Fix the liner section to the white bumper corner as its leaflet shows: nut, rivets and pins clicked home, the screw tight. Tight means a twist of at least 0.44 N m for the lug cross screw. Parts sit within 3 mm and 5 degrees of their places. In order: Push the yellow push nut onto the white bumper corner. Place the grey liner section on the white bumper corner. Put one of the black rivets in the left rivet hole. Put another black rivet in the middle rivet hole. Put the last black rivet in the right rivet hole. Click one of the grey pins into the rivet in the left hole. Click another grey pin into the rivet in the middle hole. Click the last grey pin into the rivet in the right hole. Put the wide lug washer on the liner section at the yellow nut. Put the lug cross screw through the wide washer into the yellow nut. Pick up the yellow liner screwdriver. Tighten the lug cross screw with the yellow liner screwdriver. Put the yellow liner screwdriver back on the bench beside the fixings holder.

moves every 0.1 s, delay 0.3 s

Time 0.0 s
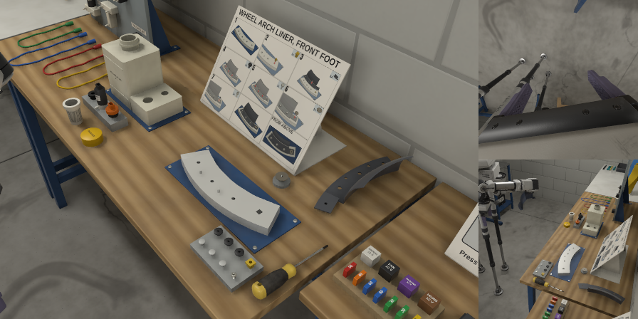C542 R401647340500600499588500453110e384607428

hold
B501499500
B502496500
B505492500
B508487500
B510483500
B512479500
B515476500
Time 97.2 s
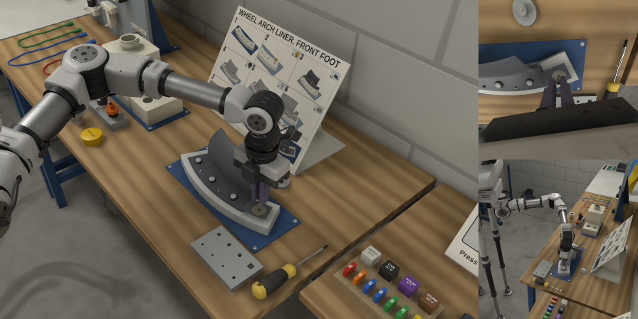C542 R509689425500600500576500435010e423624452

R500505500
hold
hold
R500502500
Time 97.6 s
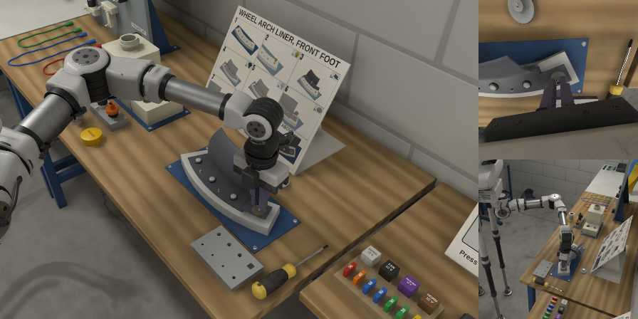C542 R509693424500600500576500435010e423626453

R500505500
R500506501
R500508501
hold
hold
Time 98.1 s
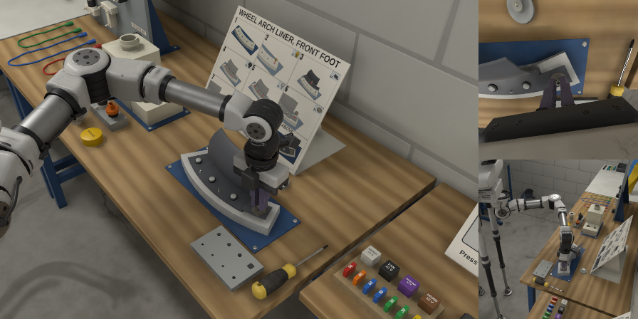C542 R509693424500600500576500435010e423626453

hold
R500502499500500500533
R500500499
hold
hold
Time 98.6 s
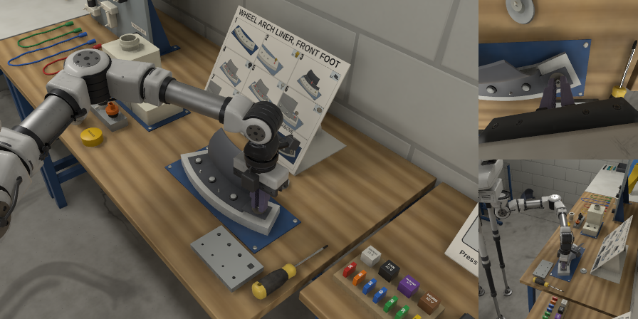C542 R509695425500600500576500435010e423627453

hold
hold
hold
R500489500
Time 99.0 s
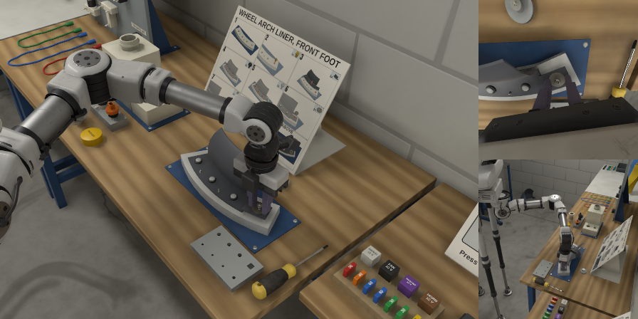C542 R509695424500600500576500435041e423627453

R500480496499501500500
R501481479498503498500
R501489461497504497500
R501495450496505496500
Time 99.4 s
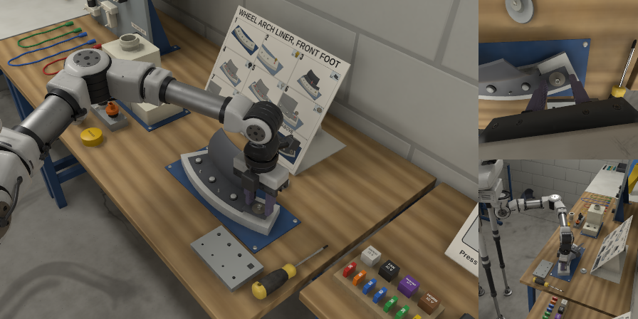C542 R509692424500600500576500435043e423625453

R501498447495506496500
R501500446494507495500
R501501447494507495500
R501504449495506496500
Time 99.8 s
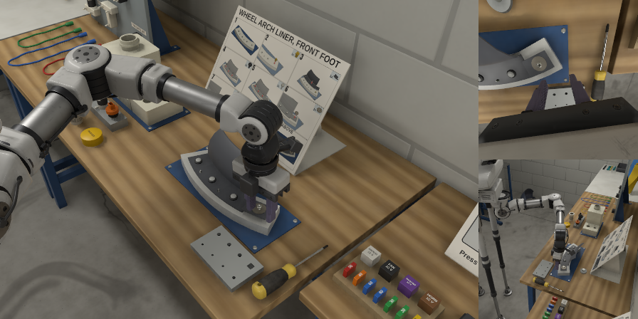C542 R509687408505600495572493431043e426624451

R501507455496505496500
R500513471
R500517487498501499500
R500512497
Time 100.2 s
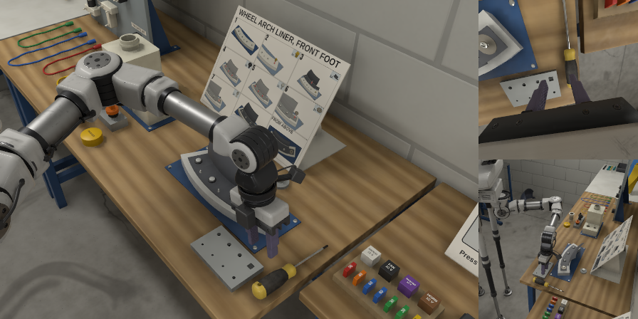C542 R510688386510599487564484425043e433627449

hold
hold
R500500500
hold
